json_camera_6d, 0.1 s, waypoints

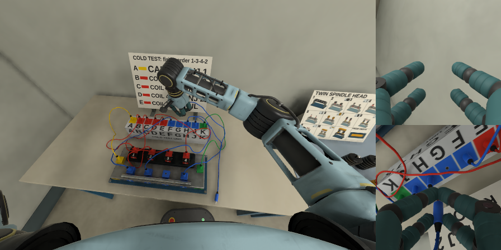R -30 -65 585, 10 43 90, -78 -53 34, 0, tips 19 -6 130, 19 5 130, -19 12 132, -19 -13 132. L -424 -311 177, 11 -98 -19, 47 -12 88, 30, tips 19 23 131, 19 -24 131, -19 -24 131, -19 23 131. Base. Head -2 52. Camera 1471, 0 -61 -79
{"right": {"position": [-0.030, -0.065, 0.585], "rotation": [-0.624, 0.730, -0.279, -0.775, -0.533, 0.338], "gripper": 0.000, "thumb": [0.019, -0.006, 0.130], "index": [0.019, 0.005, 0.130], "middle": [-0.019, 0.012, 0.132], "ring": [-0.019, -0.013, 0.132]}, "left": {"position": [-0.424, -0.311, 0.177], "rotation": [0.877, 0.187, -0.443, 0.467, -0.118, 0.876], "gripper": 0.030, "thumb": [0.019, 0.023, 0.131], "index": [0.019, -0.024, 0.131], "middle": [-0.019, -0.024, 0.131], "ring": [-0.019, 0.023, 0.131]}, "base": [0.000, 0.000, 0.000], "head": [-0.036, 0.909]}

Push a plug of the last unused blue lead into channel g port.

{"right": {"position": [-0.053, -0.056, 0.607], "rotation": [-0.618, 0.736, -0.277, -0.780, -0.531, 0.331], "gripper": 0.000, "thumb": [0.019, 0.003, 0.126], "index": [0.019, -0.009, 0.123], "middle": [-0.019, -0.009, 0.122], "ring": [-0.019, 0.008, 0.122]}, "left": {"position": [-0.423, -0.311, 0.177], "rotation": [0.877, 0.196, -0.439, 0.465, -0.120, 0.877], "gripper": 0.031, "thumb": [0.019, 0.023, 0.131], "index": [0.019, -0.024, 0.131], "middle": [-0.019, -0.023, 0.131], "ring": [-0.019, 0.023, 0.131]}, "base": [0.000, 0.000, 0.000], "head": [-0.021, 0.909]}
